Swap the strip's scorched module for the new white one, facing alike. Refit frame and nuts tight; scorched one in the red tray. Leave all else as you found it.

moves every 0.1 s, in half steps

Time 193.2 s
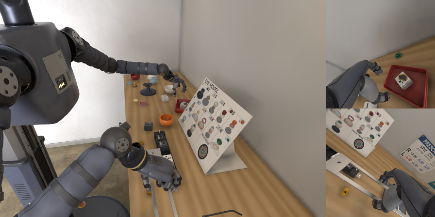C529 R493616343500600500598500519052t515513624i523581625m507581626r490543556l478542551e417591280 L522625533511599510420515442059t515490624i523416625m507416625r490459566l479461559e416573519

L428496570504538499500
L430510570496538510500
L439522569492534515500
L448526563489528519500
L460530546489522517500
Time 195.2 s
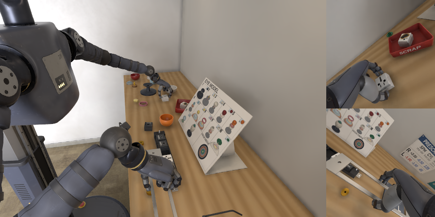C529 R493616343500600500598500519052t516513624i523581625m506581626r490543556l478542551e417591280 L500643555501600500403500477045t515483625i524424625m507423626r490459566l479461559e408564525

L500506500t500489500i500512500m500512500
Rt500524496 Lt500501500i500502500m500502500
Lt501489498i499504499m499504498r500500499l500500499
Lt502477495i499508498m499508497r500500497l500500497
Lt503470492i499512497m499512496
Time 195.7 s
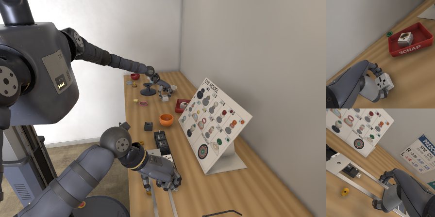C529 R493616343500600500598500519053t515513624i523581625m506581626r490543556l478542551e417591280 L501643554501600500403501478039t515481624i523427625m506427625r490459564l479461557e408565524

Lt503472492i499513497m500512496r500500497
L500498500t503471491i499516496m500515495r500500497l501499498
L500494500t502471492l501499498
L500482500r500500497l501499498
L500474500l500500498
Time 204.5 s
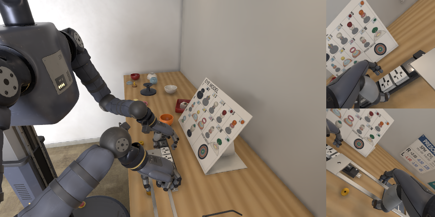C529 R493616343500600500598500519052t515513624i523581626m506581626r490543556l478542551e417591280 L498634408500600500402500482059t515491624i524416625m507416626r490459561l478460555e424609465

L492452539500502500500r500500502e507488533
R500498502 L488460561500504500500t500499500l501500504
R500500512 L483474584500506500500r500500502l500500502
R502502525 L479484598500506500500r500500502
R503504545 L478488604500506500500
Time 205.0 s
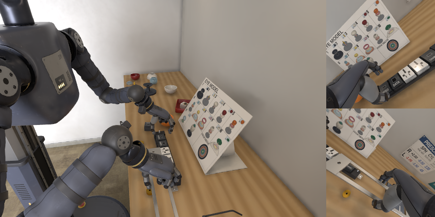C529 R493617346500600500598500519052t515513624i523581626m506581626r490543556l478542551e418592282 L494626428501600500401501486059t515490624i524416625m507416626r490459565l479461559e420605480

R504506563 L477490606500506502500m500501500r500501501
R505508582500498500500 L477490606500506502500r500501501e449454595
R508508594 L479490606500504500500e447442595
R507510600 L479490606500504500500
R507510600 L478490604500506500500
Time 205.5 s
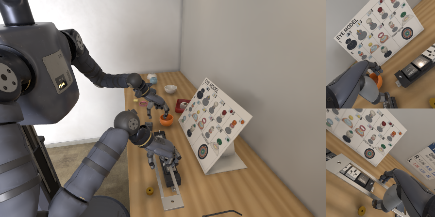C529 R495620370500600500598500520052t515513624i523581626m506581626r490543556l478542551e429602301 L488623457500600500400500491058t515490624i524416625m507417626r490460566l479461559e406592506

R507510598 L479490594500506500500
R507510598 L481492580500504500500
R507510598498498500500 L487494559500502500500
R507510596 L492496537
R507514586e524500568 L498498516
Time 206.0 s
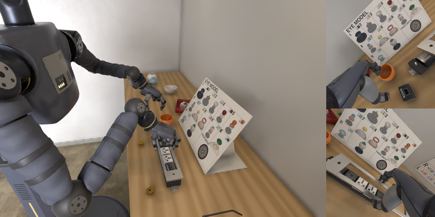C529 R497623397500600498598501521052t515513624i523581626m506581626r490543556l478542551e437607325 L485621473500600499400500494058t515490624i524416625m507417626r490460566l479461559e395575520

R505518572 L499500504
R504524551
R503528533
R500530514
R499526504
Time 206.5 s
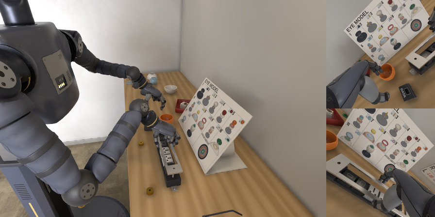C529 R498630407500600498598500521052t515513624i523581626m506581626r490543556l478542551e438607334 L485621474500600500400500494058t515490624i524416625m507417626r490460566l479461559e394574520

R498520498
R498512498
hold
R500500500
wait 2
R500500500
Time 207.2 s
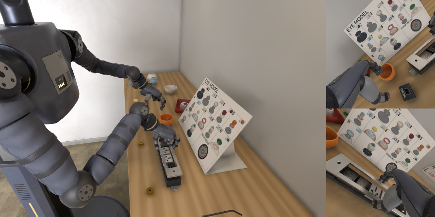C529 R498633407500600499598500521052t515513624i523581626m506581626r490543556l478542551e437608334 L485621474500600500400500494058t515490624i524416625m507417626r490460566l479461559e394574520

R500502500
R500504500500502500500
R500508500
R500508500
R498508500
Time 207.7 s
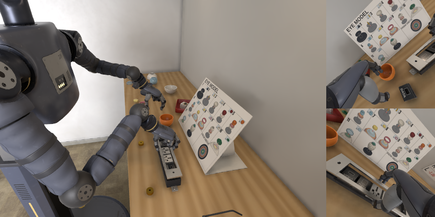C529 R498635407500600499598500520052t515513624i523581626m506581626r490543556l478542551e437608334 L485621474500600500400500494058t515490624i524416625m507417626r490460566l479461559e394574520

R498510500
R500510500
R500510500
R500510500
R500510500
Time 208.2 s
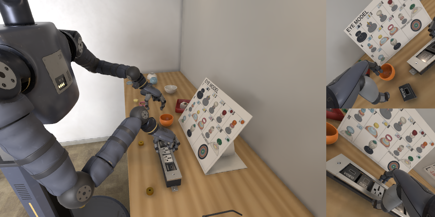C529 R498638407500600499598500520052t515513624i523581626m506581626r490543556l478542551e436608334 L485621474500600500400500494058t515490624i524416625m507417626r490460566l479461559e394574520

R500508500
R498504500
Rt500524496
R500500500
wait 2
R500502500t500513499i500494500m500493499
Rt500501500i500500501m500499500
Rt500499500i500502500m500502500
Rt500498500i500503500m500503500
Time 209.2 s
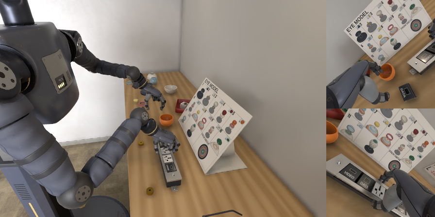C529 R498639407500600499598500520056t515511625i523582626m506582626r490543556l478542551e435608334 L485621474500600500400500494058t515490624i524416625m507417626r490460566l479461559e394574520

Rt500497500i500504500m500504500
Rt500492500i500507500m500507500r500499502l500499501
R500496498t500494500i500505500r500497503l501497503
R500490498r500498506l500499504
R500478500m500501500r500499504l500499503
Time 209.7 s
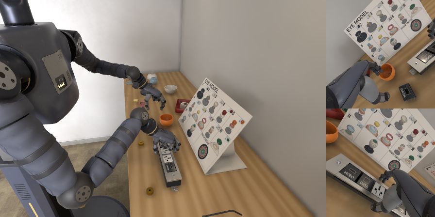C529 R498638407500600499598500520070t515504625i523589626m506589626r490540559l478540553e435608333 L485621474500600500400500494058t515490624i524416625m507417626r490460566l479461559e394574520

R498470500l501499506
R497466491500498500500r500500502
R493466479500492500500t500503500i500499500m500496500r500500505e510496475 L500500498t500496500i500505500m500505500
R486472459500486500500t500511500i500491500m500488500e504494448 L496500489t500495500
R481482440500480500500t500511500m500488500 L492502476t500495500i500505500m500505500
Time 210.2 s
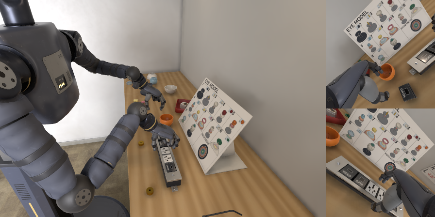C529 R497630402500600499597500525063t515507625i523586626m506585626r490540565l479539559e437607328 L485622473500600500400500494052t515487624i524420625m507420626r490460566l479461559e395575520

R474492421502474500500t500510500i500491500m500495500 L484506457500498500500t500496500i500504500m500504500
R470496408502470500500t500503500m500496500 L477510438500494500500i499502500m500502499
R468498404500468502500t500503500i500496500 L472512421502492500500t500488498i499506499m499506498r500500498l500500499
R468500404500466502500t500500499i500497499m500498499 L467514410502492500500t500497500i500502500m500503500r500500501l501500500
R470502408502468500500t501509499i500494499m500495499r500500498l500501499 L466516408500492500500t501487498i500507499m500507499r500500499l500499498
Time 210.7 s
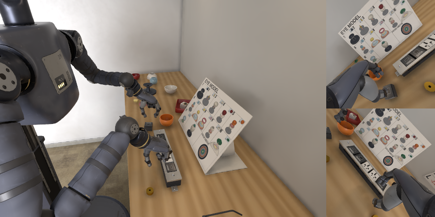C529 R489629379500600499586500551044t515517624i523576626m506576626r490540566l479539559e429601298 L478624456500600500401500489036t515477623i523426625m506427624r490460565l479461559e396589509

R473506415502472500500t500501500i500500499m500500499r500499500l500501500 L466516408500492500500t500505501i500498501m500497501r500500501l500500501
R476518432500476502500i500501500m500501500r500500501 L467518410500492500500l500500501
R484528449500482502500r500500501l500500501 L471520416500494500500e505548430
R490536470500490500500 L476530434500496500500e498534447
R496540487500496500500 L483538453500496500500
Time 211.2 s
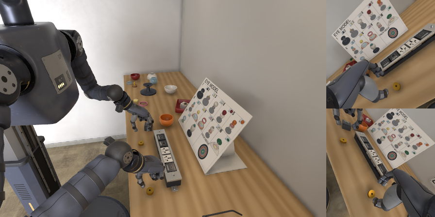C529 R483634362500600500574500567043t515518624i523575625m506576625r490540566l479539560e421588279 L470630433501600500402501482043t515482624i523424626m506424625r490460566l479461560e396604490

R498532498 L488542474
R500520500 L494540489
R500510500 L498532498
L500520500
L500510500
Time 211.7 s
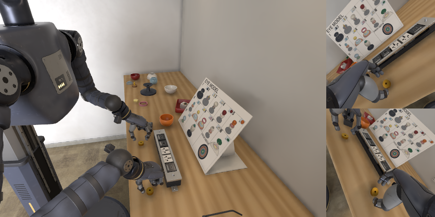C529 R483639362500600500574500567043t515518624i523576625m506576625r490540566l479539560e420589279 L468639429500600500402500481043t515482624i523424626m506424625r490460566l479461560e393605487

hold
hold
hold
R500504500t500504500i500499500m500499500 L500504502t500496500i500502500m500501500
R502510500t500509499i500496500m500497500r500500498l500500499 L500508502t500491499i500505499m500504499r500500499l500500499
R500516500t500504500i500499500m500499500r499500500l500499500 L500516502t500496500i500503500m500502500r500501500l501500500
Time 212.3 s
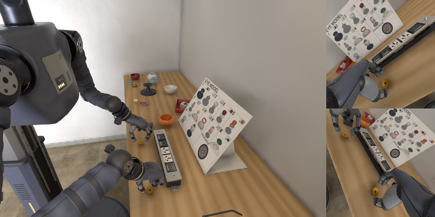C529 R483640362500600500574500567038t515521624i523574625m506575625r490540566l479539560e419589279 L468640429500600500402500481038t515479624i523426626m506425625r490460566l478461560e393605487

R500520500t500499500i500499500m500499500 L499522504t500502500i501500500r500500501
R500522500r500500501 L499524504i500498500r500500501
R500522500t500503500i500496500m500496500 L500520502t500497500i500505500m500504500
R500516500t500507500i500489500m500489500l501500500 L500516500t500490500i500507500m500511500
R500510500t500502500i500499500m500499500 L500510498t500498500i500501500m500501500
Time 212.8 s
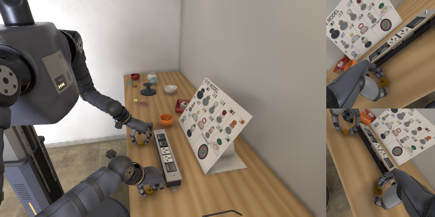C529 R483646362500600500574500567030t515525624i524569625m506570625r490540566l479538560e418591281 L468646430500600500402500481029t515475624i524431626m506431625r490460566l479461560e391605487

Rt500508498i500497499m500497499r500500498l500501498 Lt500493499i500504499m500503499r500500498l500500499
R500502500t500504500i500496500m500496500r500501500l500501500 Lt500496500i500505500m500504500r500500499l499500500
Rt500503500i500496500m500496500r500500501 Lt500497500i500505500m500505500
Rt500496501i500502501m500496501r500500501l500500501 Lt500503500i500499500m500504500r500500501l500500501
Rt501505499i500499500m500500499 Lt501494498i499502499m500501499l501500500
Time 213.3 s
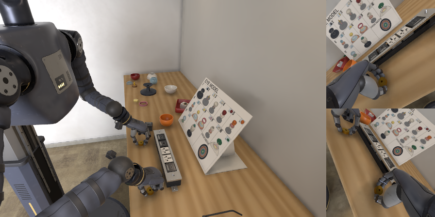C529 R483646362500600500574500567024t515527624i524566626m506565625r490540566l479539560e418591281 L468646430500600500402500481023t515473624i524434626m506435625r490460566l478461560e391605487

R500498498t501512496i499495498m500497498r500500497l500500497 L500498500t501487496i499505498m500503498r500499498l501500497
R500492498t501513496l501500497 L500492500t501486497r500500497
R500474500t500508498i499496499m500497499r500500497 L500474500t501489498r500500497
R500456502t500508498i499495499m500496499r500500497l501501498 L502456500500498500500i499506499m500504499r500500497l501499497e516500504
R502442502500496500500t500509498r500500497l501500498 L504442503500496500500m500505498r500500497
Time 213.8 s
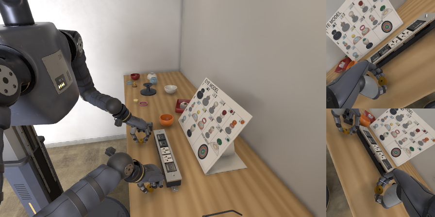C529 R483641362500600500574500567021t515530623i523566625m506566625r490540563l479540556e419590280 L469641430501600500402501480021t515470624i524434625m506434625r490460562l479461556e393605487

R506436503500490500500t501510498i499493499m500495499r500500497l500500498 L509438505500492500500t501489497i499507498r500500497
R515450506500476500500t501512497i499493498m500494498r500500497l500500498 L522450512500476500500t501487496i499508498m500506498r500500497l500500498
R524470512500460502500t501514496i499492498m500493498l500500498 L538468518500460502500t501485496m500507498l500500498
R532486513500448502500t501515495r500501497l500501498 L551486524500448502500i499508498r500499497l500500498
R536494516502442500500l500501498 L558496529500440500500t501485495l500499498
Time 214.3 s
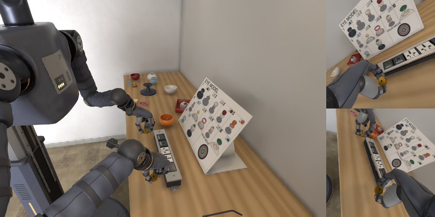C529 R488630364500600499553501585020t515530624i523566625m507565625r490540558l479540553e431583278 L476630434500600500411500455020t515470624i524434625m507435625r490460558l479460553e400610477

R536498518502438500500 L560498532502438500500e553516435
R536498518500436500500t501514496m499493497r499501499l500501499 L558498529502440500500e558508440
R536498518500436500500 L549502526502448498500m499507497r499499499l500499499e550504449
R536498518502438500500 L537506520500458498500e536502461
R533498519502438500500r500502499 L522508514500474500500
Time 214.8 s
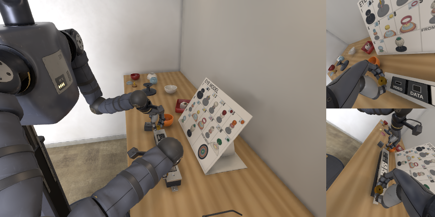C529 R498630368500600500497500600020t515530624i524566625m506565625r490542557l478542551e448581287 L490631441500600500445500417020t515469624i524434625m506435625r490458556l478458551e413612462

R533498519500438500500 L509508505500490500500t502486496r500498499
R528502516500446500500
R522506512500458500500
R513510506500476500500 L500500500
R506508501500490500500
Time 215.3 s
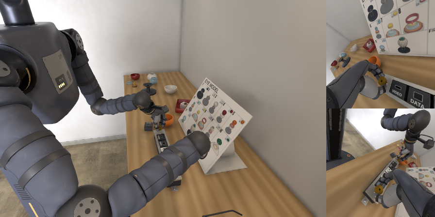C529 R505631372499600500456499590020t515530624i524566625m506565625r490543556l478542551e460580300 L491632442500600500448500414020t515470624i524434625m506435625r490457556l478458550e414612461

hold
hold
R500500500498500498500
hold
R500500500500500500500
